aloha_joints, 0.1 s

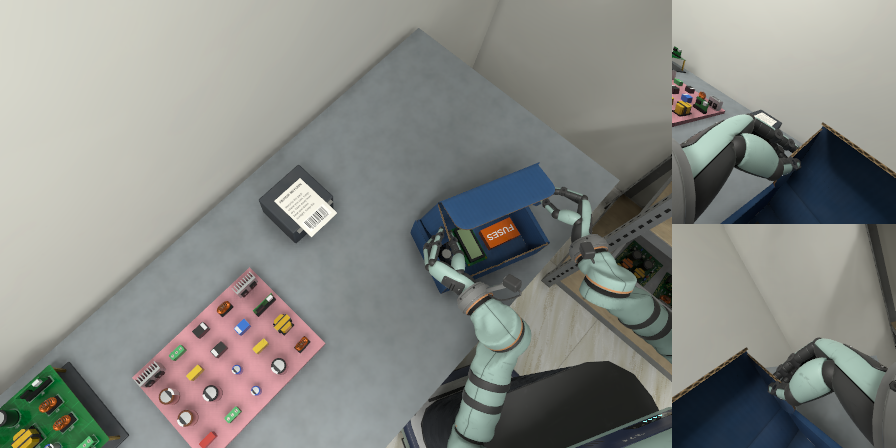R joints 7 17 -30 125 -19 -72 149, 480 -136 173, 83 50 -26, 52 -85 1, 0, tips 14 31 104, 18 44 105, 4 44 105. L joints 3 -3 -34 119 -38 -73 147, 467 81 173, 88 -40 -26, -41 -91 0, 1, tips 15 -31 105, 24 -45 106, 4 -44 104. Torso joints 293. Base. Camera 246 368 1096, 32 -11 -94, -33 -94 0
[0.058, -0.048, -0.596, 2.082, -0.659, -1.265, 2.563, 0.01, 0.015, -0.031, 0.105, 0.024, -0.045, 0.106, 0.004, -0.044, 0.104, 0.129, 0.301, -0.530, 2.184, -0.324, -1.256, 2.607, 0.00, 0.014, 0.031, 0.104, 0.018, 0.044, 0.105, 0.004, 0.044, 0.105, 0.293, 0.000, 0.000, 0.000]

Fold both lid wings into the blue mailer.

[0.024, -0.009, -0.651, 2.069, -0.708, -1.263, 2.656, 0.01, 0.015, -0.047, 0.098, 0.016, -0.029, 0.099, 0.004, -0.040, 0.103, 0.053, 0.274, -0.542, 2.175, -0.426, -1.177, 2.619, 0.00, 0.014, 0.044, 0.098, 0.017, 0.036, 0.101, 0.004, 0.038, 0.102, 0.292, 0.000, 0.000, 0.000]
